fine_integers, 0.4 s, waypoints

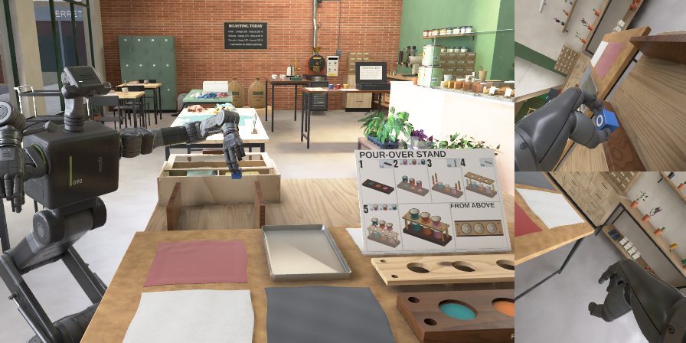R 399 -384 1032, 0 1 -100, 83 -55 0, 26, tips 16 18 124, 15 75 125, 6 44 74, -10 40 66, -22 39 60. L 491 357 973, 38 0 -93, -48 86 -19, 30, tips 15 -24 124, 24 -68 125, 7 -69 125, -10 -43 56, -22 -42 51. Base. Camera 1472 -892 1391, -56 79 -26, 82 58 0
39939,-38379,103221,-27647,-14795,-59,2606,1561,1838,12430,1526,7538,12497,628,4351,7375,-981,3986,6606,-2155,3879,5979,49077,35715,97298,-7435,26654,-1409,2985,1515,-2400,12412,2408,-6840,12531,652,-6929,12505,-995,-4253,5577,-2181,-4155,5082,0,0,0

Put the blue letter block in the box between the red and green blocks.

39839,-38380,103269,-27642,-14792,-69,2629,1569,1860,12433,1527,7543,12497,628,4354,7387,-981,3986,6612,-2136,3881,5989,33744,37379,96714,-9408,26042,-1107,1529,1718,-4863,11702,2252,-5609,12219,531,-5766,12116,-1007,-4276,5548,-2119,-4081,5145,-1,-4,-1
